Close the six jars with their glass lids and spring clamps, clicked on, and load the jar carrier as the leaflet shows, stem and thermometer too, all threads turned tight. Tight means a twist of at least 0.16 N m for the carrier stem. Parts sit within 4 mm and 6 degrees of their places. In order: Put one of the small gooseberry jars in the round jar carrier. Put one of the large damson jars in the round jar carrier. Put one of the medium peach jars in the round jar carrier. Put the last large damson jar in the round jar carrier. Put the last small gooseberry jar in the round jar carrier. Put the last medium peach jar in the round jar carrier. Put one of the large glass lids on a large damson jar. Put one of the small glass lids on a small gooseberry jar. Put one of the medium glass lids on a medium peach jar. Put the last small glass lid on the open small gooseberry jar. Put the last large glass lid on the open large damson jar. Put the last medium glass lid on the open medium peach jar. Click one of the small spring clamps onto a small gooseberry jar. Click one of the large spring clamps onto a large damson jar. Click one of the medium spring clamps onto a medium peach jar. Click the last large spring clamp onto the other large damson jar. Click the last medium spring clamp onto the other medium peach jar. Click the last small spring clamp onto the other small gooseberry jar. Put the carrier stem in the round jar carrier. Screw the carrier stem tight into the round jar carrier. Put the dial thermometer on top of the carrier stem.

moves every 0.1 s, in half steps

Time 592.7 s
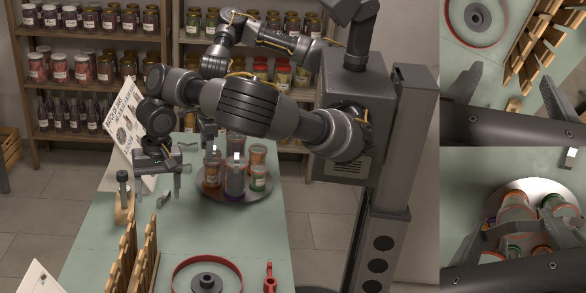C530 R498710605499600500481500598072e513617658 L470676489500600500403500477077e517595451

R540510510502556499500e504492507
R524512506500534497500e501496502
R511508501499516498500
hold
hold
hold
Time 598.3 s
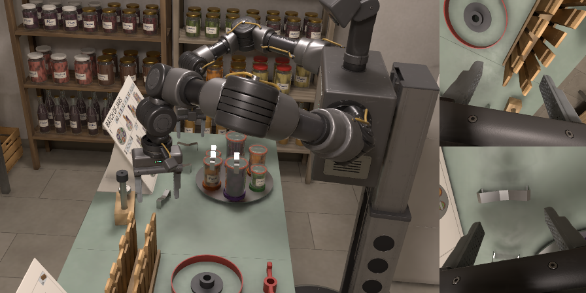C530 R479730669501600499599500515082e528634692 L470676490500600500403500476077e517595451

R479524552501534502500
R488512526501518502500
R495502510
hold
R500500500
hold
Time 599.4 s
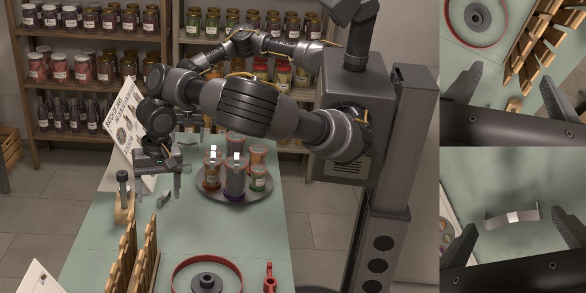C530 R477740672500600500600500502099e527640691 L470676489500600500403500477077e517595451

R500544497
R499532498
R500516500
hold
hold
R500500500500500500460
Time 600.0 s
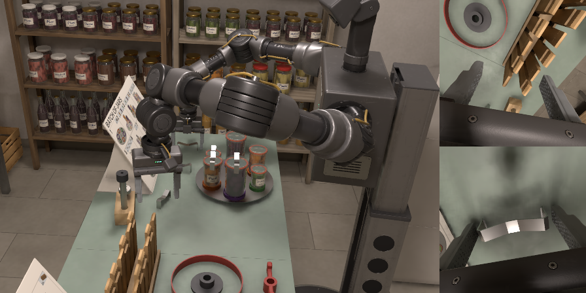C530 R477745671500600500600500502099e526645690 L470676489500600500403500477077e517595451

R500500500500500500460
R500500500500500500460
R500500500500500500460
R500500500500500500460
R500500500500500500490
R502498499500500500490
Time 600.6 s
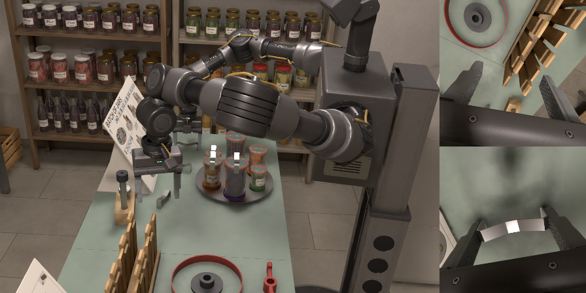C530 R477745671500600500600500502082e526645690 L470676489500600500403500477077e517595451

R503482492500494500490
R507462481500484500500
R516450454500464500500
R525452428499446498500
R533456403499428498500e485454479
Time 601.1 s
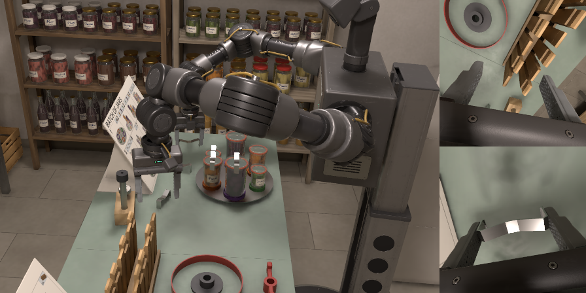C530 R480737663499600500597501524082e526639690 L470676490500600500403500477077e517595451

R536460392499416498500
R536464395500418500500
R534470407500426500500
R527476427499444498500
R519484452500462497500
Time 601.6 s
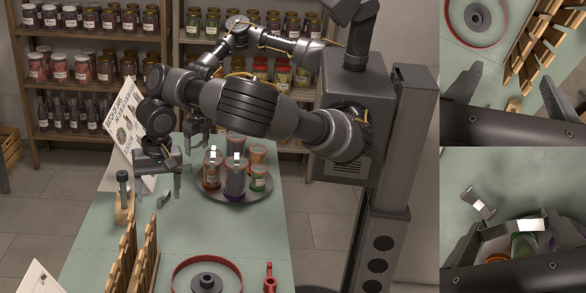C530 R488729639500600500563500578082e521630681 L470676489500600500403500476077e517595451

R507492475499480498500
R502496490500492500500
hold
hold
hold
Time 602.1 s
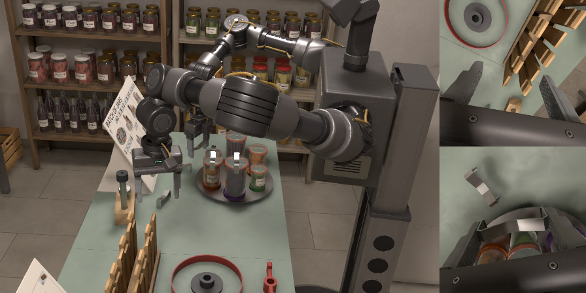C530 R489728636500600500555500583082e520629679 L470676490500600500403500477077e517595451

B500500496
B500500485
B500500468
R501502504 L500498506 B500500453
R501502507 L499498508 B500500441
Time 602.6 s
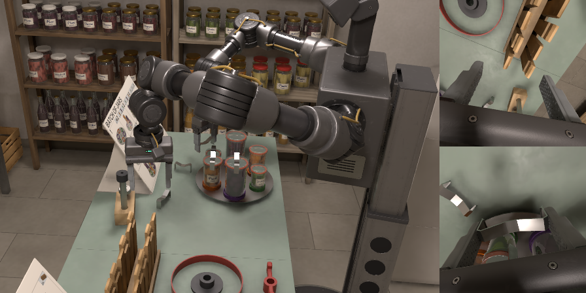C530 R497728649500600500564500577082e530629687 L463676505500600500401500487077e507595460

R502502506 B500500435
B500500431
B499500434
R502498499 B499500440
B499500451
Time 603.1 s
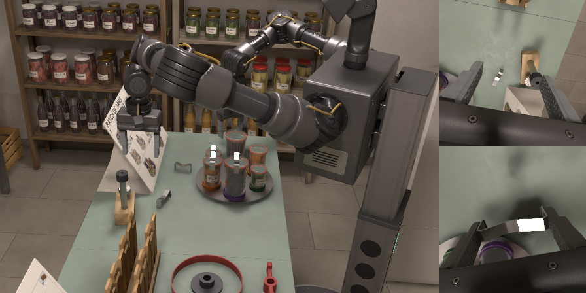C530 R521728674500600500581500559082e562629703 L452676543500600500401500512077e484595488

R499498498 B499500465
B499500480
L499500496
R498498494 L499500493
hold
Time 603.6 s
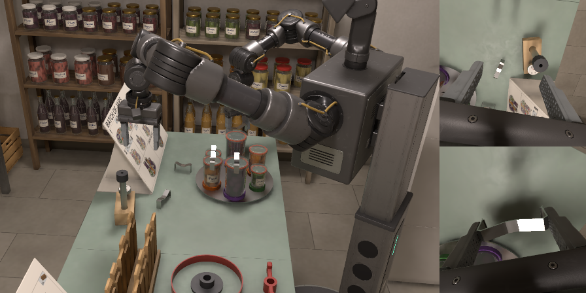C530 R526728677500600500584500555082e572629705 L451676550500600500401500517077e479595497

R500500500
hold
hold
hold
hold
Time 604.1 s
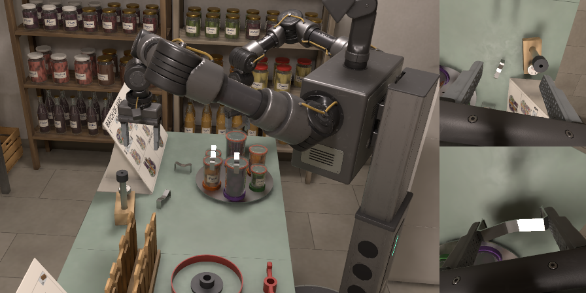C530 R526728678500600500584500555082e572629705 L451676550500600500401500517077e479595496

R498478486500490500500
R498454470500478500500
R497422450500464500500
R496404435500452500500
R493402416500440500500
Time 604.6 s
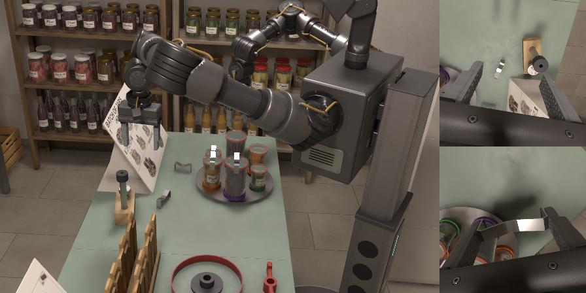C530 R525712667499600500565500576082e570619702 L452676550500600500401500516077e479595496

R493418406500432497500
R492446396499424498500e457444434
R491472394499422498500e452464433
R494500410500434500500e456490446
R495518436500452500500e463508460
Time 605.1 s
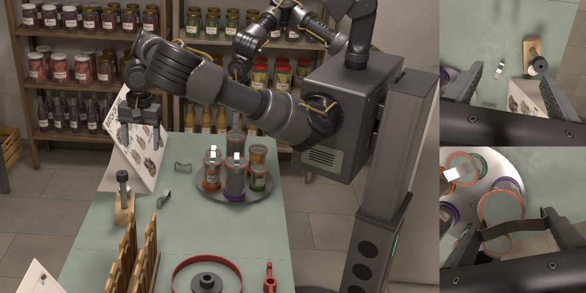C530 R523703643500600501510499599082e559608687 L451676550500600500401500516077e479595497

R497520466498474501500
R500512487498490501500
hold
R500502500500500500500
hold
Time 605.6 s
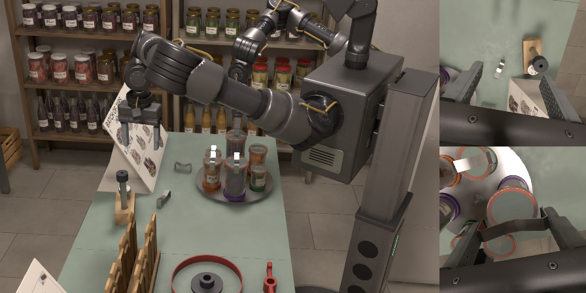C530 R523705640500600500502500600082e556610684 L452676550500600500401500517077e479595496

R500500500
hold
hold
hold
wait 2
R503514500
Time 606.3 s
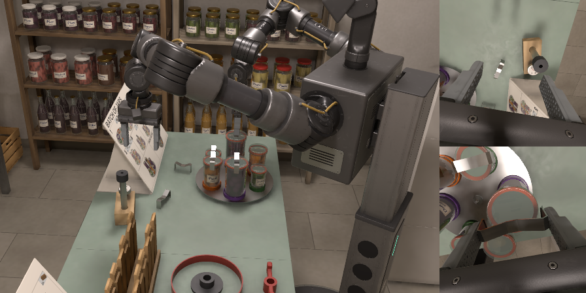C530 R523705640500600500502500600082e556610684 L451676550500600500401500516077e479595496

R504528502
R504534502
R503530500
R502526499
R502524499
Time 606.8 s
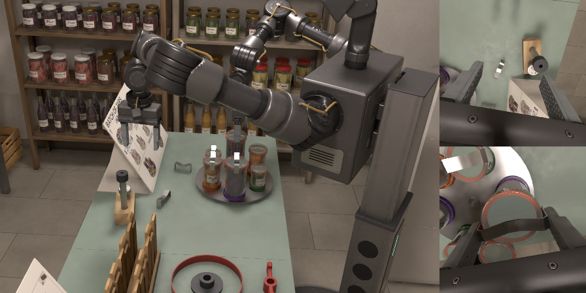C530 R523713640500600500502500600082e555615684 L451676550500600500401500516077e479595496

R500524500
R500522500
R500522500
hold
hold
R500512500
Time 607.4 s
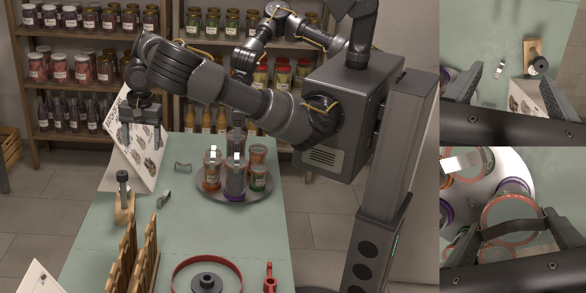C530 R523714640499600500502500600082e554617684 L452676550500600500401500517077e479595496

R500502500
R498496501
R500490500
R500488500
hold
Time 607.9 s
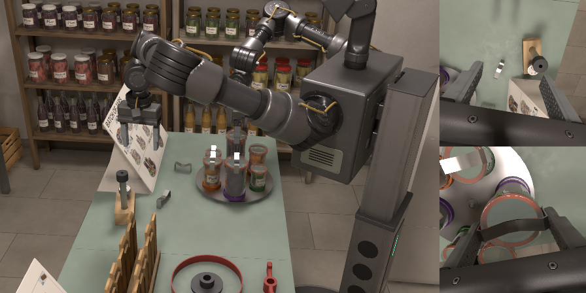C530 R523714640500600500502500600082e554616684 L451676550500600500401500516077e479595496

hold
hold
hold
R502500499
R503504497
R503504497
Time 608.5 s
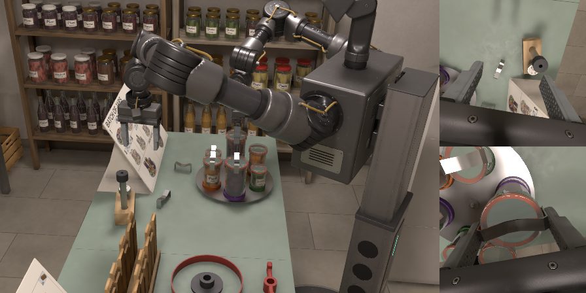C530 R523714640500600500502500600082e554617684 L451676550500600500401500516077e479595496

hold
hold
hold
R500500500499500498510 L500500500500500500512
hold
hold
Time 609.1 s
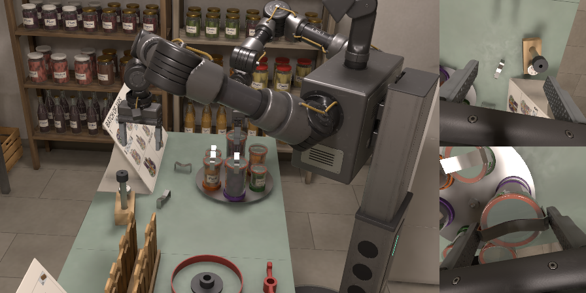C530 R523714640500600500502500600092e554617685 L451676550500600500401500516088e479595497

hold
R503488500 L502510506500510500500
R501464502 L506530519500526500500
R504444510e520452504 L510558533500550500500
R510434523 L513584549500574500500
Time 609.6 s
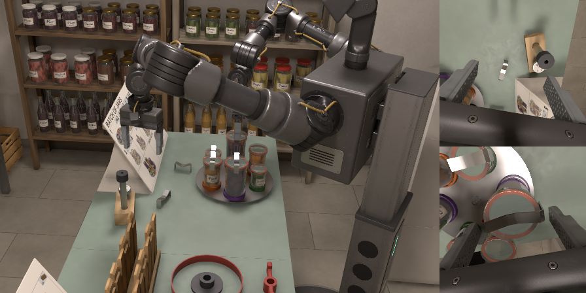C530 R524708640500600500502500600092e556612685 L452681553500600500406500534089e477597499

R521436548 L517604559500590500500
R531444579 L519614568500600500500e463564564
R544454602 L520616570500602500500e461584562
R550460616 L520618570500604500500
R551460617 L519616568503604500500
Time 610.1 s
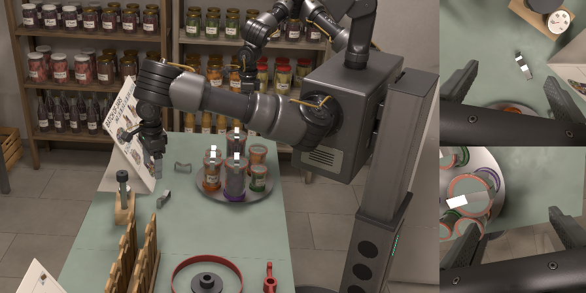C530 R532695660500600499502501600092e574602699 L457709569500600499462501593089e469613516

R550460616 L519614568503600500500
R550458618e600480548 L517602559501590502500e489572570
R550460618e598478537 L512582548501572502500e495564555
R550458618502500499500e593468522 L509556532501550502500
R551458617e585472516 L504530517501526502500
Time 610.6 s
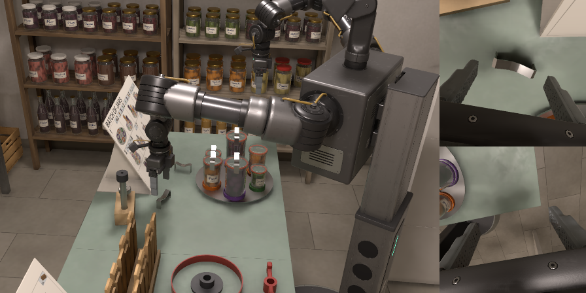C530 R544685690500600499502501600092e600597710 L461732583500600499531501595089e466629532

R549458611e576480514 L502508506501510502500
R545464604e563492512
R538470586e546496508
R525478563e530496504
R513486536
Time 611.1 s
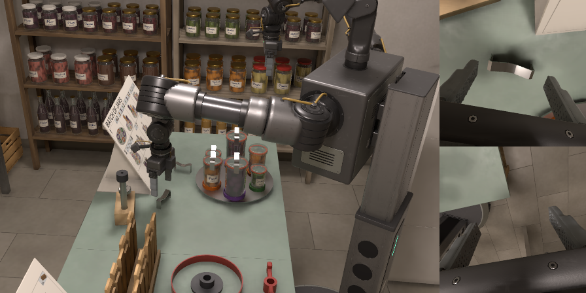C530 R555676713500600499502501600092e615595713 L461733584499600500535500594089e466629533

R505494515
hold
hold
L500500500
hold
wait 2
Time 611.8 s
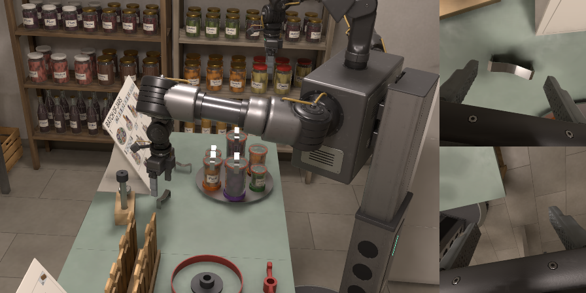C530 R555675715501600500502500600092e615594713 L461733583499600500535500594089e466629533

R500500497
hold
hold
hold
R500500500 L506516498
L510534494500502497500
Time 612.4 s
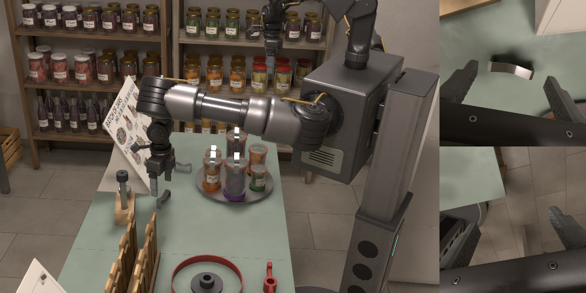C530 R555675715501600500502500600092e615594713 L461734583499600500535500594089e466630533

L510546494
L506548498
L503542500
L500530500
L500514500
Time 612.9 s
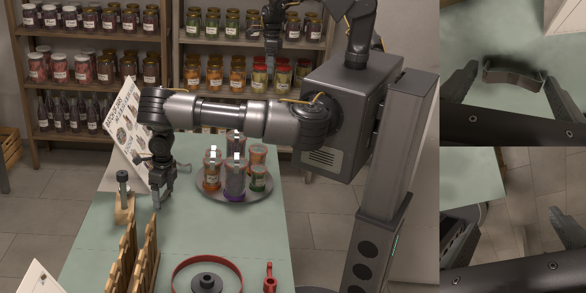C530 R555675715501600500502500600092e615594713 L462745583501600500535500594089e466637534

hold
hold
hold
L500500500500500500460
L500500500500500500460
L500500500500500500460
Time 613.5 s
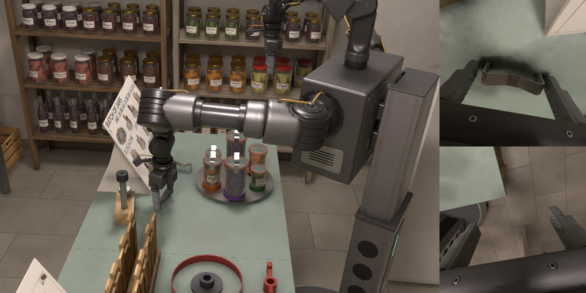C530 R555675715501600500502500600092e615594713 L463746583501600500535500594088e466638534

hold
L500500500500500500460
L500500500500500500490
L501496502500500500490
L510478505500498500490
L522456513
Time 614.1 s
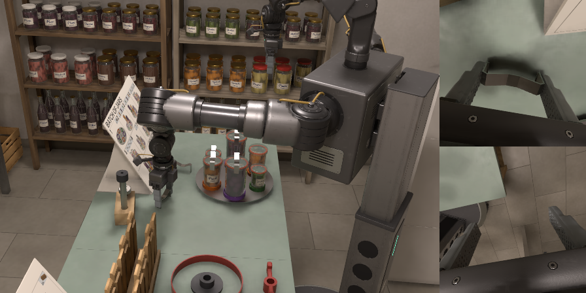C530 R555676715501600500502500600092e615594713 L463744583501600500535500594072e466637534

L542430524498494501500
L561412534498492501500e508436522
L575400541500492500500
L582396546500492500500
L588400550499490498500
